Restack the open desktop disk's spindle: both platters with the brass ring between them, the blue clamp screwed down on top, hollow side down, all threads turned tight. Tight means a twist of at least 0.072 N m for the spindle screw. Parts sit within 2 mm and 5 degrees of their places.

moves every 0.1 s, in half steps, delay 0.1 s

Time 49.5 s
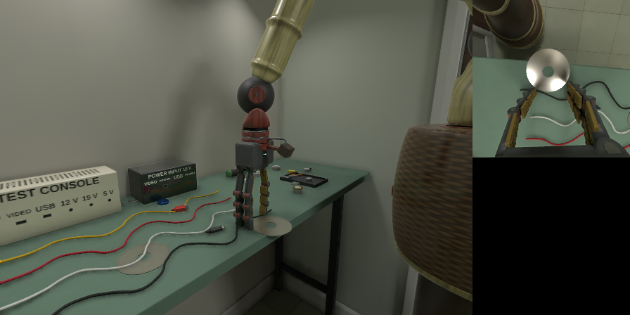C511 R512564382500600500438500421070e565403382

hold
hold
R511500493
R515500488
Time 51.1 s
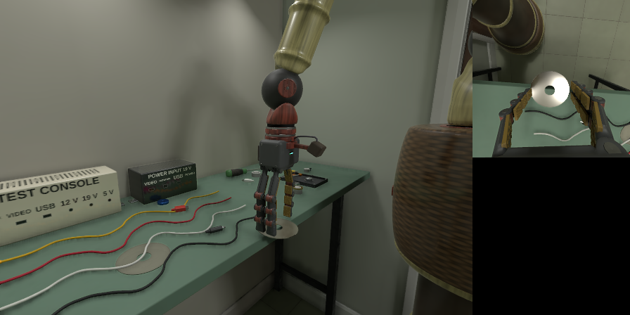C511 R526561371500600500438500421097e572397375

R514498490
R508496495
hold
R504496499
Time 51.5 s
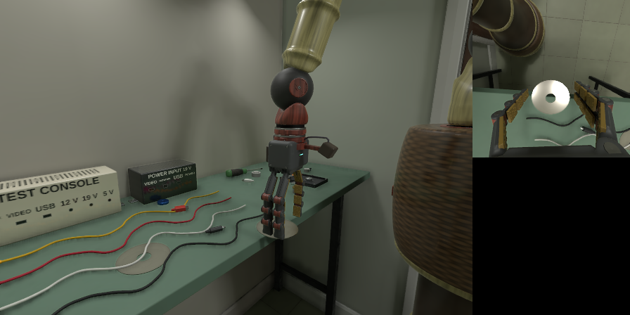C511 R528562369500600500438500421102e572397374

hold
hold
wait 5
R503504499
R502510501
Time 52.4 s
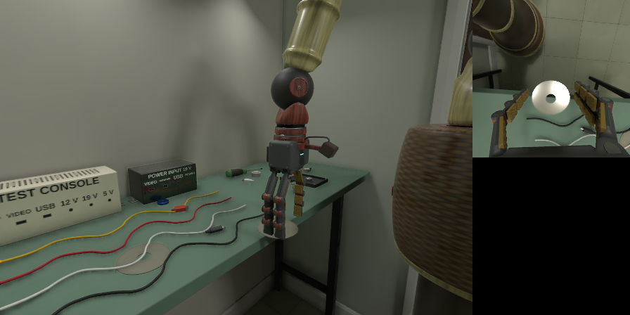C511 R528562369500600500438500421102e572397374

R504514501
R502512501
R502508501
R499502502
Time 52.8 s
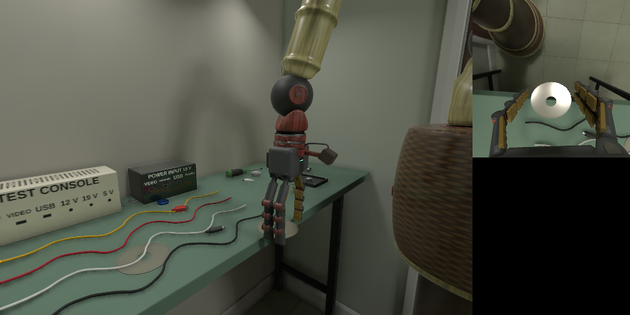C511 R528565369500600500438500421102e570399374

R501500503
hold
hold
R502496501500500500485
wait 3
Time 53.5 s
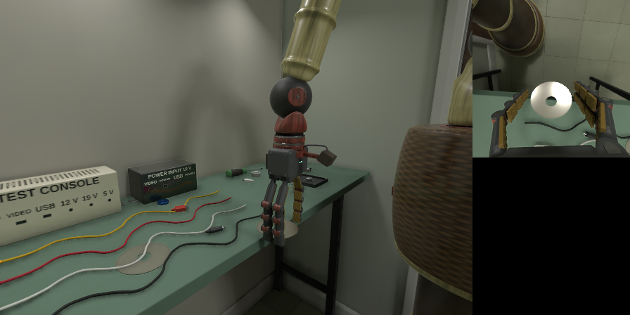C511 R528566370500600500438500421102e570400374

hold
hold
hold
hold
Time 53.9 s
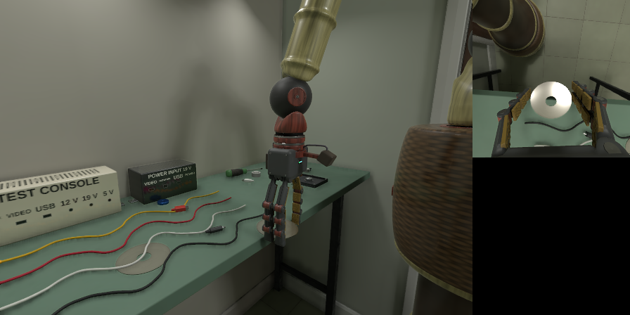C511 R528566370500600500438500421091e570400374

R503496499500500500495
hold
hold
hold
R502484501
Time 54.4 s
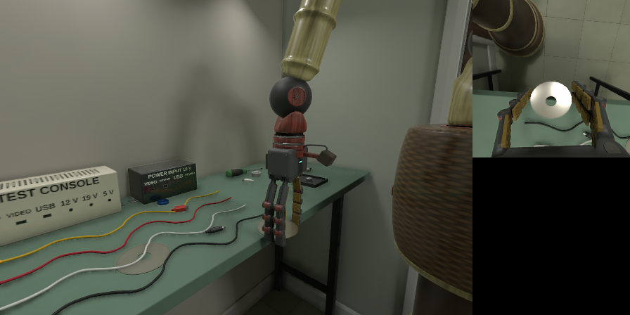C511 R528566370500600500438500421091e570400374

R501472503
R491456512
R484446526
R481446546
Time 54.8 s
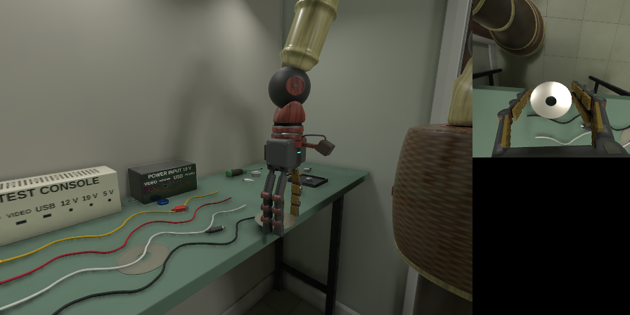C511 R526558372500600500438500421091e573394376

R494458564
R517470578
R539482586
R556490588
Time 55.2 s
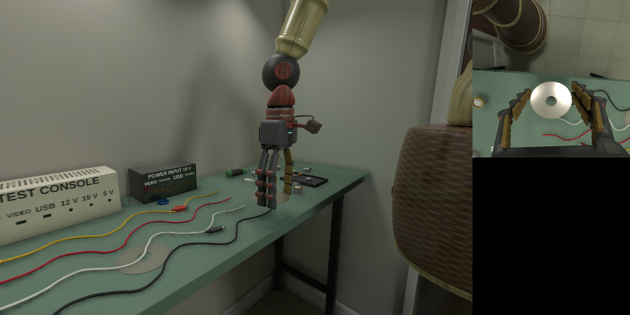C511 R528551388500600499438499421091e578390386

R564494589
R568496588
R568498588
R568498588
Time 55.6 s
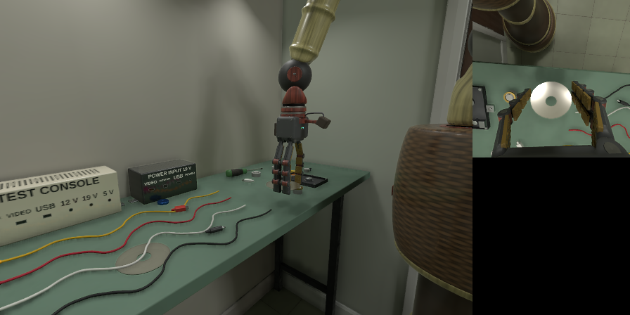C511 R541551407500600499438499421091e585387397

R566498588
R566498588
R568498588
R568498588
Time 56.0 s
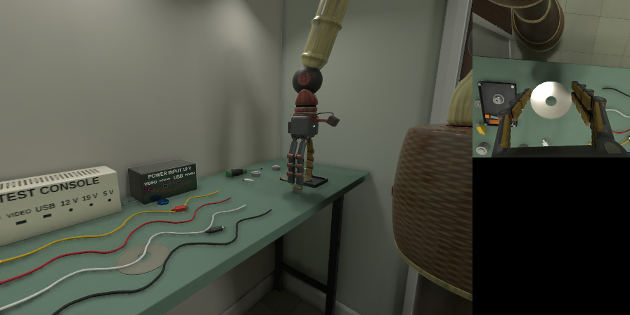C511 R554551426500600499438499421091e592385408

R569500586
R565502585
R563506580
R552514568
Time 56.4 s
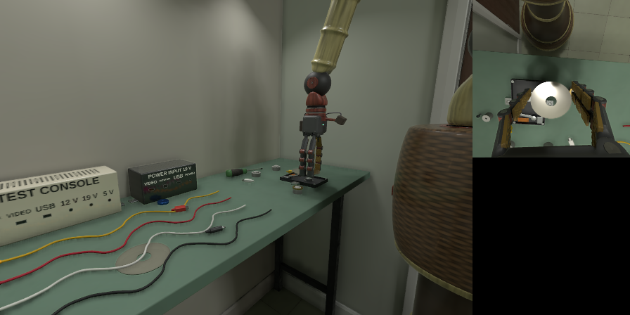C511 R568552444499600498438498421091e599386420

R542520554
R528522535
R516520521
R508516507
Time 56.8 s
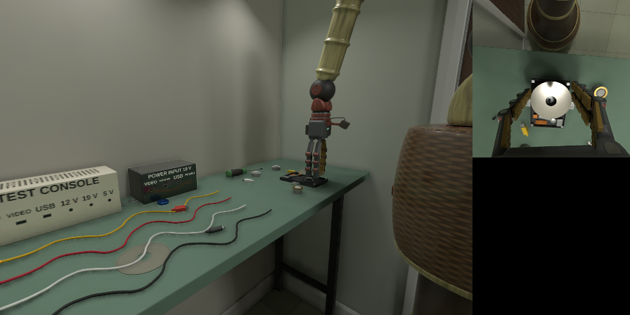C511 R574557453500600499438499421091e600390427

R504508501
R503502499502500501500
hold
hold
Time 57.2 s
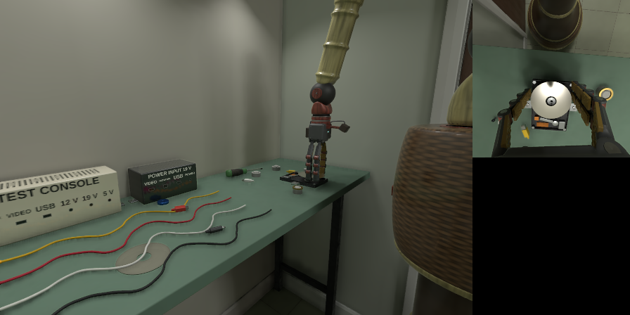C511 R574558453500600500438500421091e600391427

hold
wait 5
R499502504
R494506506
R494508506
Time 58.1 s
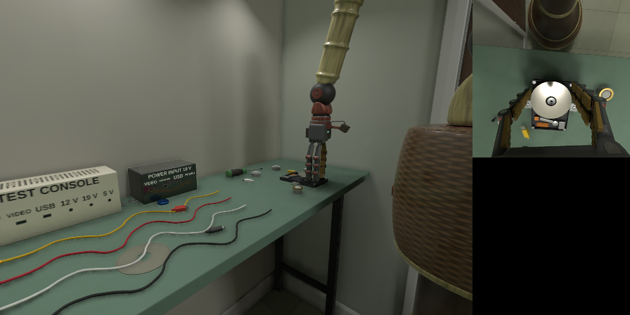C511 R573559453500600500438500421091e599392428

R496508505
R499508502
R503506499
R503502499
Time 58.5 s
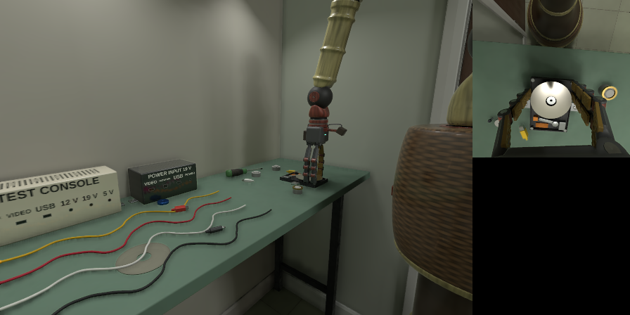C511 R572561454500600500438500421091e598394429

hold
hold
R502498501
hold
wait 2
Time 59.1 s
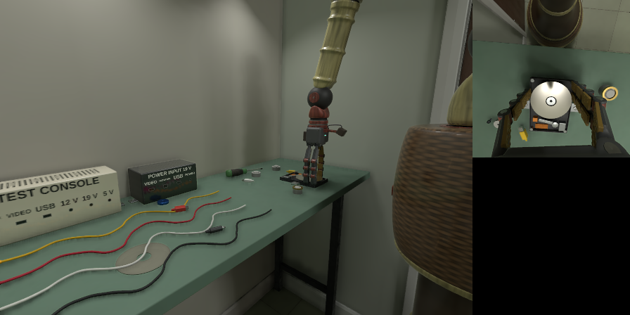C511 R572561454500600500438500421091e598394429

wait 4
R503498499500500500510
R503498499500500500508
hold
hold
hold
R502496501
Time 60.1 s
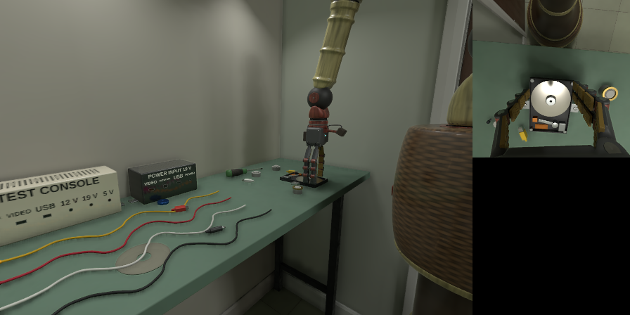C511 R572562454500600500438500421099e597394429

R502494501
R504486501
R503474499
R495458490
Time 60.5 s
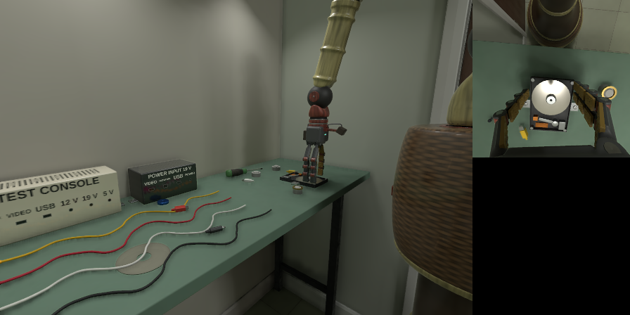C511 R572559454500600500438500421099e599392428

R483450477500500500460
R464460459500500500460
R447476441500500500460
R438492431
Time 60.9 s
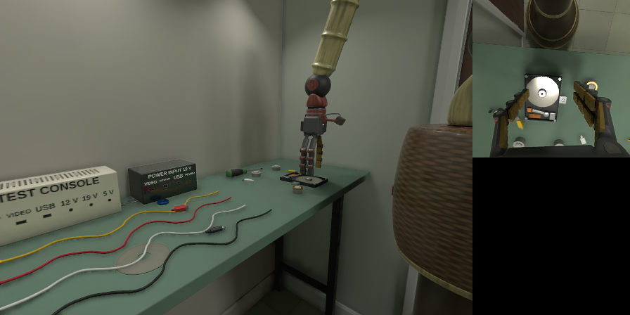C511 R565551446500600501438501421098e598386419

R438498431
R447502441497498501460
R460504452497498501460
R474506465497500501468
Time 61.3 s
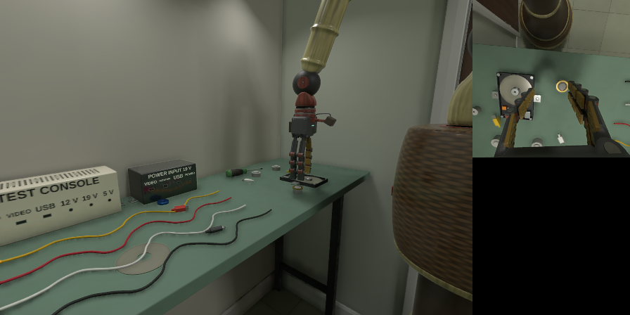C511 R553552433501600501439501421067e591387412

R482508479
R491508488
R498506495
hold
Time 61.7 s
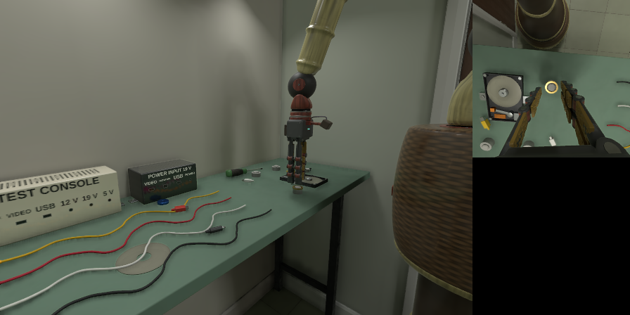C511 R550554430501600500439501421044e588389411

hold
hold
hold
hold
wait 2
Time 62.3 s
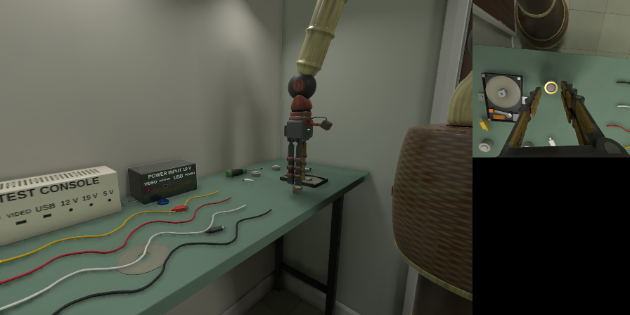C511 R550554430500600500439500421044e588389411

hold
R503506499
R502514501
R502518501
R501516503
R502512501
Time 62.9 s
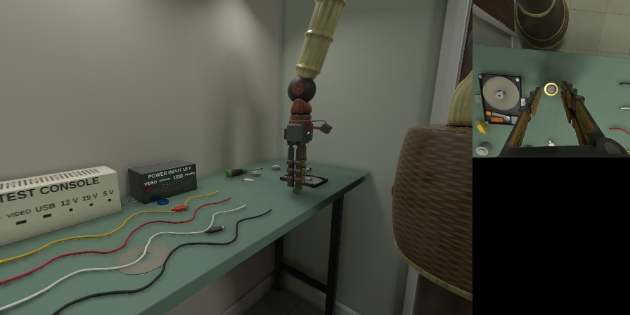C511 R550558430501600500439500421044e586392412

R503506499
R503500499
hold
R502496501501500503486
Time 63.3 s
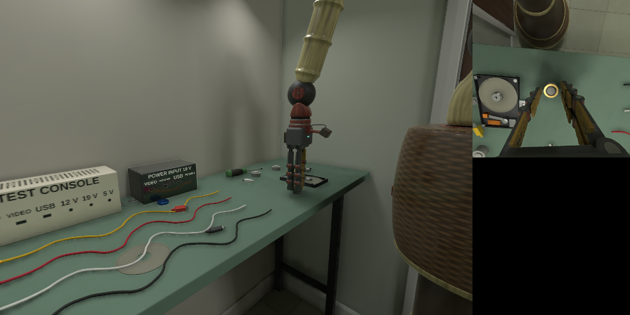C511 R550560430500600500439500421044e585393412

hold
R504498499500500500500
hold
R502498501
